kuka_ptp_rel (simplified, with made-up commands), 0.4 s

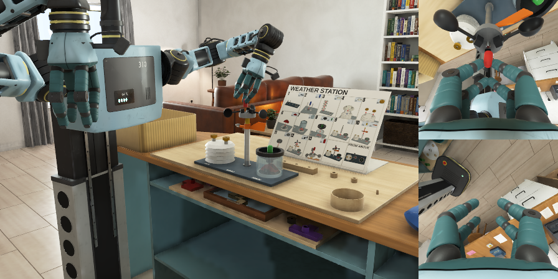R joints 131 82 -101 111 -73 115 -95, 369 -381 1187, 0 0 -100, 61 -79 0, 30, tips 18 -23 131, 19 23 131, -19 22 131, -19 -23 131. L joints 52 100 -38 119 -51 109 -14, 277 352 1131, -32 -32 -89, 73 -69 -2, 8, tips 19 12 130, 19 -13 131, -19 -5 129, -19 5 129. Torso joints 745. Base. Camera 887 -775 1292, -54 81 -23, 84 55 -2

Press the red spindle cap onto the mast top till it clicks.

R: GRIP(29.8)
L: PTP_REL {A1 -0.89, A2 -1.21, A3 -0.25, A4 -0.72, A5 -1.63, A6 0.32, A7 0.10}
L: GRIP(0.0)
